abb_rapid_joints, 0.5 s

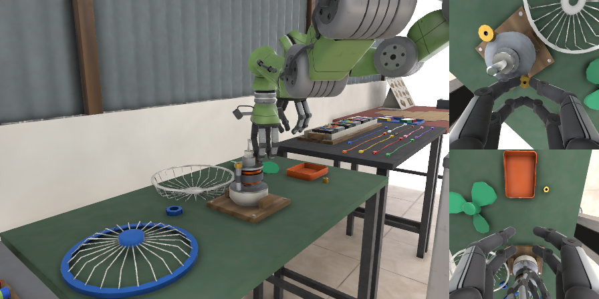R joints 3 -42 83 64 132 132 -51, 409 -213 951, 0 0 -100, -100 0 0, 29, tips 18 -22 147, 18 23 146, -18 22 146, -18 -22 147. L joints -38 -17 61 55 137 123 -43, 397 -52 897, 0 0 -100, 79 -61 0, 11, tips 18 14 145, 18 -13 146, -18 -4 144, -18 4 145. Torso joints 804. Base. Camera -148 732 1143, 65 -73 -23, -75 -66 -1
T_ROB_R: MoveAbsJ [2.5,-42.3,82.7,64.3,131.6,132.0,-51.0], vmax, fine, tool0;
T_ROB_R: g_MoveTo 28.6;
T_ROB_R: Set_thumb [18.4,-21.9,146.7];
T_ROB_R: Set_index [18.4,22.7,146.2];
T_ROB_R: Set_middle [-18.4,21.7,146.4];
T_ROB_R: Set_ring [-18.4,-21.6,146.6];
T_ROB_L: MoveAbsJ [-38.2,-16.9,61.3,55.1,137.2,123.4,-42.5], vmax, fine, tool0;
T_ROB_L: g_MoveTo 11.3;
T_ROB_L: Set_thumb [18.1,14.3,145.1];
T_ROB_L: Set_index [18.4,-13.0,145.7];
T_ROB_L: Set_middle [-18.4,-4.3,144.4];
T_ROB_L: Set_ring [-18.4,4.3,144.6];
Set_torso [803.9];
Set_base [0.0,0.0,0.0];

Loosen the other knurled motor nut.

T_ROB_R: g_MoveTo 28.3;
T_ROB_R: Set_thumb [18.3,-22.3,146.7];
T_ROB_R: Set_index [18.4,23.3,146.7];
T_ROB_R: Set_middle [-18.4,21.1,146.5];
T_ROB_R: Set_ring [-18.4,-21.0,146.3];
T_ROB_L: MoveAbsJ [-38.0,-13.9,57.6,56.7,136.5,124.8,-22.5], vmax, fine, tool0;
T_ROB_L: g_MoveTo 0.0;
T_ROB_L: Set_thumb [18.4,-23.4,119.0];
T_ROB_L: Set_index [18.4,37.5,102.0];
T_ROB_L: Set_middle [-18.4,41.7,99.6];
T_ROB_L: Set_ring [-18.4,-42.1,98.9];
Set_base [-0.1,0.0,0.0];
